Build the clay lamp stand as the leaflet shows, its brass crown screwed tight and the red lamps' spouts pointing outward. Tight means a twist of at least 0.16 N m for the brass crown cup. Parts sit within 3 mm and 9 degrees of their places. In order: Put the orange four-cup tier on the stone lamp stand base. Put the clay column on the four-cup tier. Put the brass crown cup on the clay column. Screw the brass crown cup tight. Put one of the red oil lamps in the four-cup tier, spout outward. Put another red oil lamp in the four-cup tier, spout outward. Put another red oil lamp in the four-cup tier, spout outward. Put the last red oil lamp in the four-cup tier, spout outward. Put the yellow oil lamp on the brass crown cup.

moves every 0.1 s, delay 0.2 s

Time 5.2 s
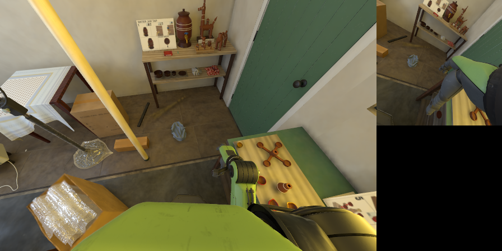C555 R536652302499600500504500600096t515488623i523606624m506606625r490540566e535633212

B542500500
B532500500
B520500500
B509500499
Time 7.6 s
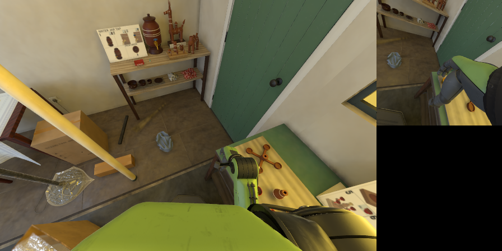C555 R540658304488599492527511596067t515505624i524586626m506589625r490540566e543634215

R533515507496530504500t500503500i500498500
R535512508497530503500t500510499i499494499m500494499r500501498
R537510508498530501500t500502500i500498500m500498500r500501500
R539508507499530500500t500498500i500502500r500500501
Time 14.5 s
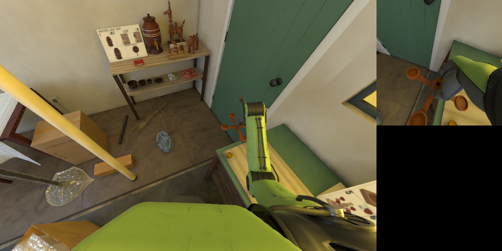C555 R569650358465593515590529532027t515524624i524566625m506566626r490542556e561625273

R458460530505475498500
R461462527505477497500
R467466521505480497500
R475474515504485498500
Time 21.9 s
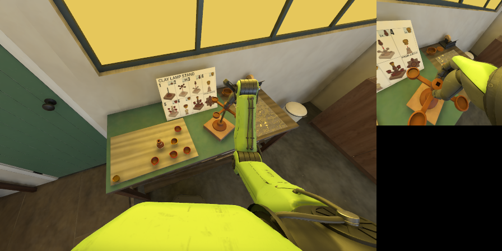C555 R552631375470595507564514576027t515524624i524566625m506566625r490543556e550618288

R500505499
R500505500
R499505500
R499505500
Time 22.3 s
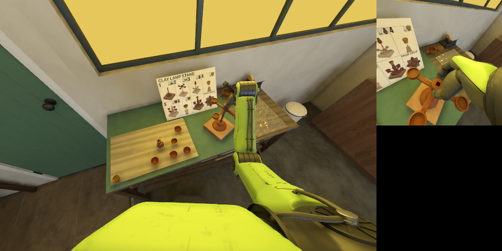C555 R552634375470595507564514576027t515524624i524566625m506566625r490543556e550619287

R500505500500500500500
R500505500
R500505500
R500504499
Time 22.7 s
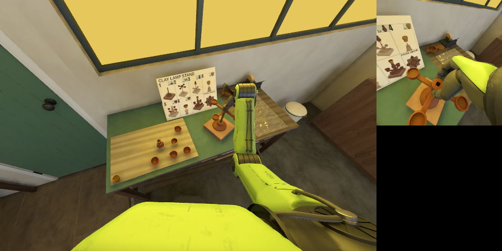C555 R552636375470595507563514576027t515524624i524566625m506566625r490543556e550620286

hold
hold
hold
R499508500
R499519500
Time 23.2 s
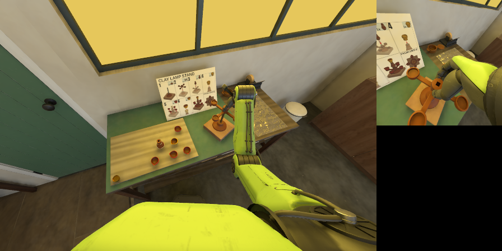C555 R552638375470595507563514576027t515524624i524566625m506566625r490543556e550620285

R499530500
R500535500
R500538500500500500500
R500534500
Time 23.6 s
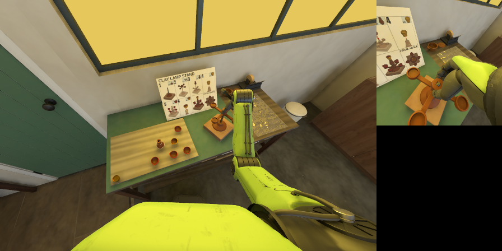C555 R552645375469595507563515576027t515524624i524565625m506566625r490543556e550622283

R500526499
R500519500501500500500
R500512500
R500508499
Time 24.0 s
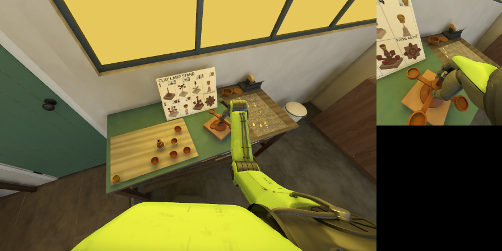C555 R552658375469595507563515576027t515524624i524566625m506566625r490543556e549624280

R500505500
R500504500
R500502500
hold
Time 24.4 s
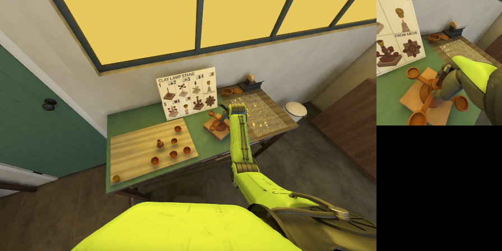C555 R552663375469595507563515576027t515524624i524566625m506566625r490543556e549625279

R499500500
hold
hold
R500500500t501516496i499493498m500489495
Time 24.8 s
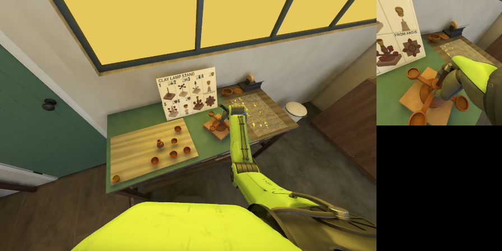C555 R552665375469595508563515576027t515524624i524565625m506566625r490543556e549625279

Rt500505499i500498500m500496499
Rt500499500i500501500m500501500
Rt500498500i500502500m500502500
Rt500497500i500503500m500503500
Rt500497500i500504500m500504500
Rt500493500i500509500m500510500r500498504
Rt500496500i500508500m500508500r500499505
Ri500506500r500499505
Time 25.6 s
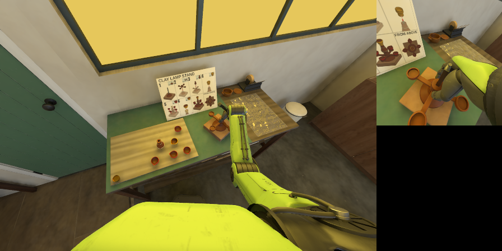C555 R552665375469595508563515576034t515520624i524569625m506570625r490543556e549625279

Rr500499505
R499498500r500499504
R500492500r500499504
R500483500
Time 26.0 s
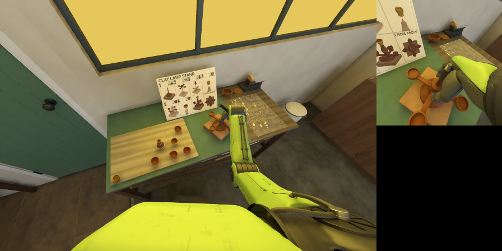C555 R552665375469595508563515576047t515516624i524577625m506578626r490541563e549625279

R500469500
R500457500
R500445500
R501441498499502500500
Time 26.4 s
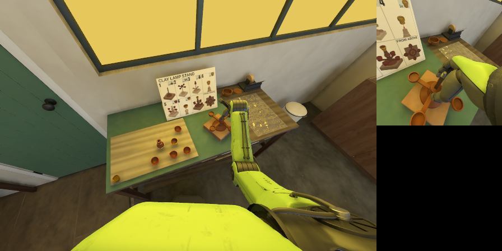C555 R552655375469595508563514576047t515516624i524577625m506578626r490540566e549624280

R512463485497507500500
R524492470494513500500
R532516458493517500500
R535527453493519500500
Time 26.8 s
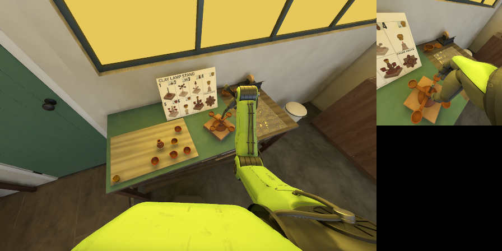C555 R556637371470595508568516571047t515516624i524577625m506578626r490540566e552621284

R535531449493519499500
R533528448493518497500
R532525446494518496500
R532522444495518495500
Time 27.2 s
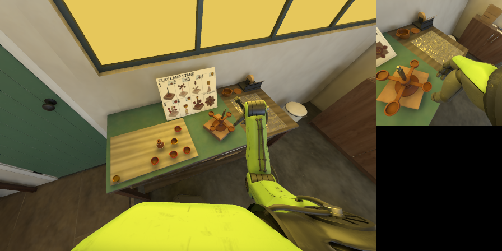C555 R570647351473596506585521549047t515516624i524577625m506578626r490540566e561626270

R531519441495518495500
R529515440495518494500
R527511439496517493500
R526507438496516491500
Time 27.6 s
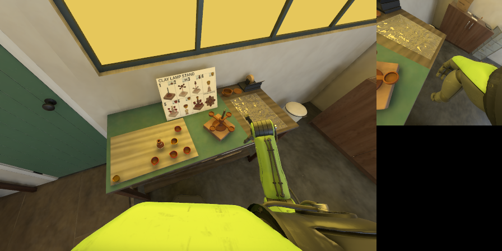C555 R583656327481598506596517523047t515516624i524577625m506578626r490540566e573628250

R524502437497515491500
R521498438497514490500
R517495444498512491500
R513494454498509492500
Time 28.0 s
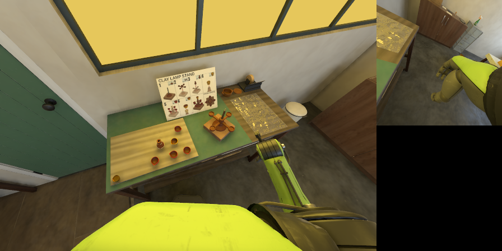C555 R594659300495600505600505500047t515516624i524577625m506578626r490540566e585622229

R508494467499507494500
R505495478499504496500
R502497489499502498500
hold
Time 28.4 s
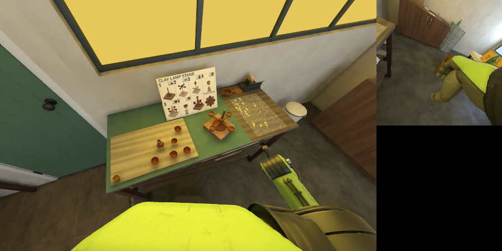C555 R599656283506600503599495487047t515516624i524577625m506578626r490540566e594612215

hold
hold
hold
R500500500 B500500503
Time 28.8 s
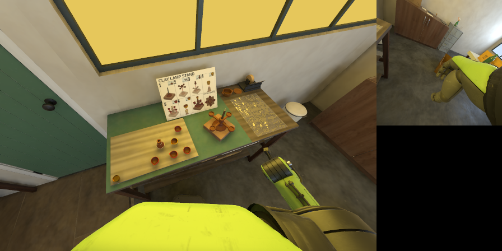C555 R599656281507600502599493486047t515516624i524577625m506578626r490540566e595610213

B500500510
B500500519
B500500528
B500500535
R500500501 B500500542
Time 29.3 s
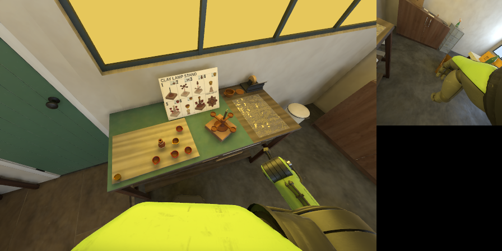C555 R599656281507600502599494486047t515516624i524577625m506578626r490540566e595610213

B500500548
B500500555
B500500561
B500500566
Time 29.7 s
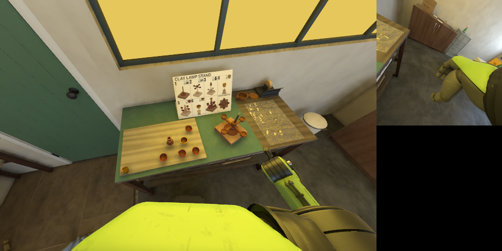C555 R599656281507600502599494486047t515516624i524577625m506578626r490540566e595610213

R499500501 B500500571
B500500575
B500500579
B500500582
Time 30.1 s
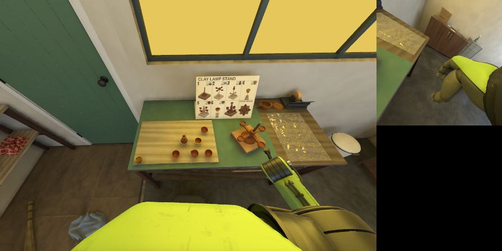C555 R599656281507600502599494486047t515516624i524577625m506578626r490540566e595610213

B500500584
B500500585
R499499500 B500500586
B500500587
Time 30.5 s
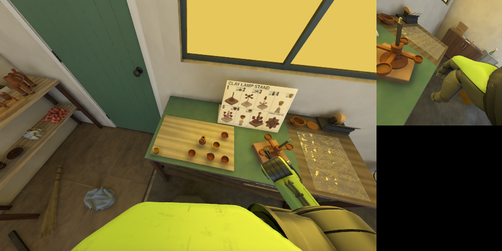C555 R599656281507600502599494486047t515516624i524577625m506578626r490540566e595610213

B500500586
B500500584
B500500582
B500500580
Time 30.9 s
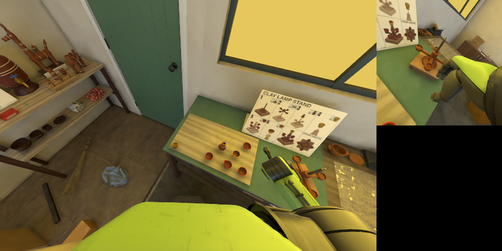C555 R599656281507600502599494486047t515516624i524577625m506578626r490540566e595610213

R500500500 B500500575
B500500570
B500500566
B500500561
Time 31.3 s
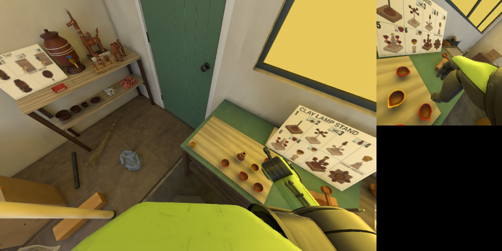C555 R599656281507600502599494486047t515516624i524577625m506578626r490540566e595610216

B500500555
R500500499 B500500548
B500500541
B500500534
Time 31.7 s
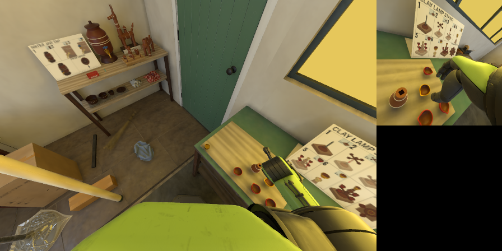C555 R599656281507600502599494486047t515516624i524577625m506578626r490540566e595610213

B500500526
B500500519
B500500511
R500500499
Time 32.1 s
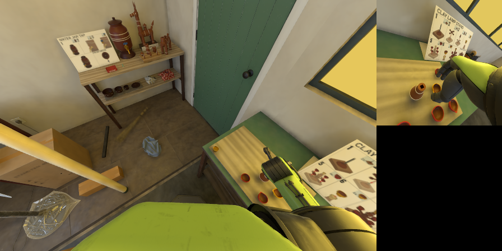C555 R599656281507600502599493486047t515516624i524577625m506578626r490540566e595610213

hold
hold
hold
hold
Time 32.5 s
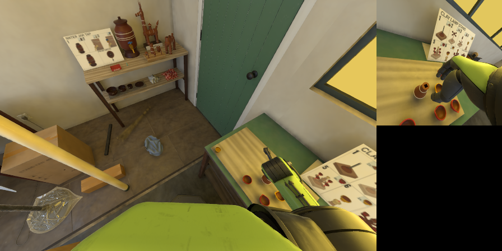C555 R599656281507600502599493486047t515516624i524577625m506578626r490540566e595610213

hold
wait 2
R503505505500503501500
R506512511499506501500
R507519513499509503500
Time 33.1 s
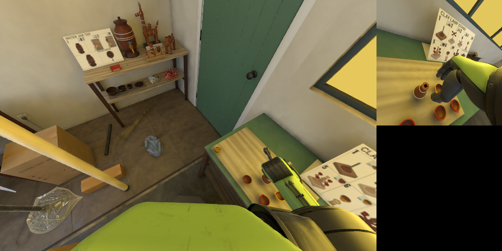C555 R599656281507600502599493486047t515516624i524577625m506578626r490540566e595610213

R505523512499511503500
R503521507499509503500
R501516503500506502500
R500512500500503502500
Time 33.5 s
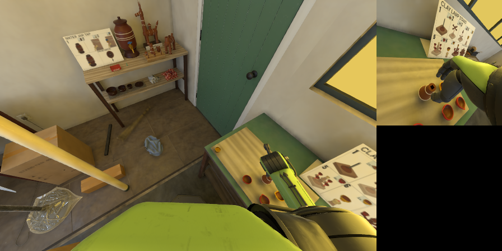C555 R602663285504600500597497474047t515516624i524577625m506578626r490540566e590616219

R500509499
R500506500
R500504500
R500503499
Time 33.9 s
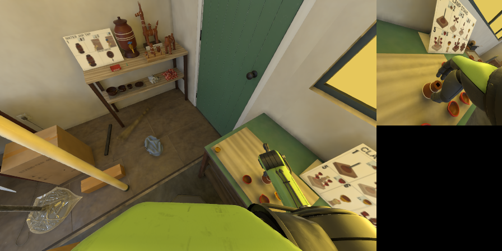C555 R602669286501600499595499469047t515516624i524577625m506578626r490540566e587619221

hold
hold
hold
hold
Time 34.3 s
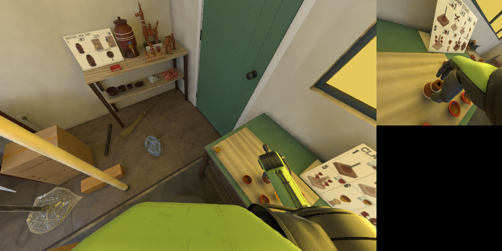C555 R602670285500600499595500469047t515516624i524577625m506578626r490540566e587619220

R500500501500500500500
R499500501
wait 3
Rt500505500i500495500m500495500
hold
Rt500505500i500495500m500495500
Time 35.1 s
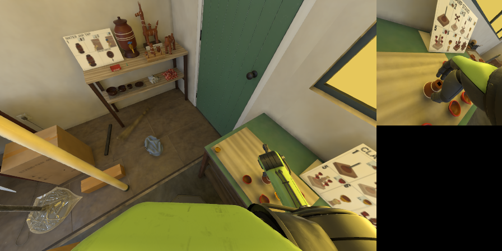C555 R602670286500600500595500469047t515516624i524577625m506578626r490540566e587619220

Rt500504500i500495500m500494500
Rt500504500i500495500m500495500
Rt500504500i500495500m500494500
Rt500504500i500495500m500494500
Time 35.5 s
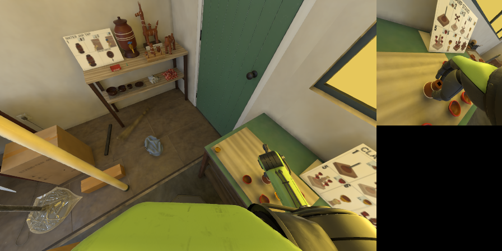C555 R602670286500600500595500469035t515521624i524571625m506571626r490540566e587619220

Rt500504500i500495500m500494500
Rt499505500i500494500m500499500
Rt500507498i499497499m500497498r500500499
Rt501516496i499494498m500493497r500500497
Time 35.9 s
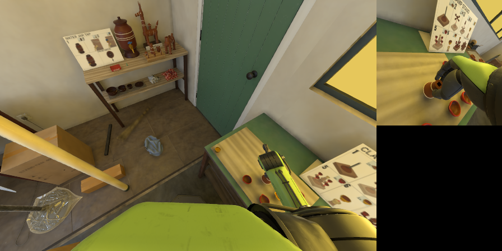C555 R602670286500600500595500469025t515525625i524565626m506565626r490540566e587619220

Rt502519494i498492497m499491496
R499497500t502514496i499493498m499492497r500500497
R499491500500500499500r500500497
R498483501501498498500
